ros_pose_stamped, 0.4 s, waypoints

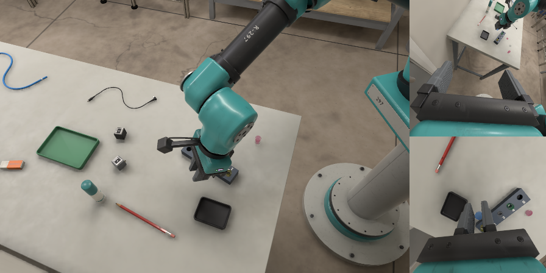R 785 0 935, 36 3 -93, 8 -100 0, 17. L 428 322 1135, 77 -37 -52, -36 -92 13, 94. Camera 808 281 1521, -8 -53 -84, -97 23 -5
right_pose: {position: {x: 0.7855, y: -0.0001, z: 0.9349}, orientation: {x: -0.982, y: -0.042, z: -0.186, w: 0.007}}
right_gripper: {position: 0.0174}
left_pose: {position: {x: 0.4285, y: 0.3221, z: 1.1351}, orientation: {x: 0.863, y: -0.131, z: 0.466, w: 0.147}}
left_gripper: {position: 0.0940}

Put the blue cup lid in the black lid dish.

right_pose: {position: {x: 0.7824, y: 0.0726, z: 0.9149}, orientation: {x: -0.972, y: -0.145, z: -0.184, w: 0.030}}
right_gripper: {position: 0.0129}
left_pose: {position: {x: 0.4285, y: 0.3222, z: 1.1353}, orientation: {x: 0.863, y: -0.131, z: 0.466, w: 0.147}}
